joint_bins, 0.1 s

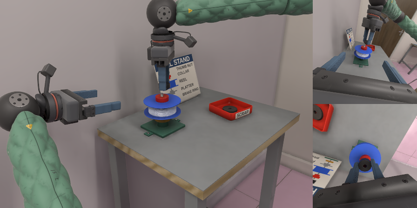R joints -60 146 65 84 -66 86 -160, 882 -200 150, 0 0 -100, -40 92 0, 34. L joints 61 9 -19 69 -74 91 -55, 935 -1 157, -22 -96 -14, -97 22 0, 110. Torso joints 460. Camera 417 439 418, 57 -73 -39, -80 -60 -4

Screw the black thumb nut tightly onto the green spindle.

126 128 130 127 126 129 126 66 128 128 128 128 128 128 128 255 128
